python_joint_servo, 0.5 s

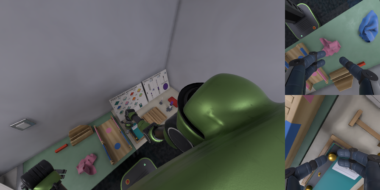R joints 2 14 53 30 -93 45, 469 -178 805, 2 0 -100, 61 -79 1, 20, tips 0 -19 129, 12 18 131, -12 18 131. L joints 13 -11 129 -26 -87 -143, 402 341 1085, 0 0 -100, 57 82 0, 32, tips 0 25 145, 12 -24 147, -12 -24 147. Torso joints 813. Base. Head -39 50. Camera 94 -48 1814, 50 -40 -77, -62 -78 0
right.servo_j([0.030, 0.245, 0.918, 0.521, -1.624, 0.779])
right.gripper.move(0.020)
right.move_thumb(0.000, -0.019, 0.129)
right.move_index(0.012, 0.018, 0.131)
right.move_middle(-0.012, 0.018, 0.131)
left.servo_j([0.220, -0.190, 2.254, -0.450, -1.512, -2.502])
left.gripper.move(0.032)
left.move_thumb(0.000, 0.025, 0.145)
left.move_index(0.012, -0.024, 0.147)
left.move_middle(-0.012, -0.024, 0.147)
torso.move(0.813)
base.move(0.000, 0.000, 0.000)
head.move(-0.675, 0.873)

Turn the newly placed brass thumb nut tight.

right.servo_j([-0.165, 0.352, 0.759, -0.196, -1.776, -0.267])
left.servo_j([0.220, -0.192, 2.256, -0.450, -1.512, -2.502])
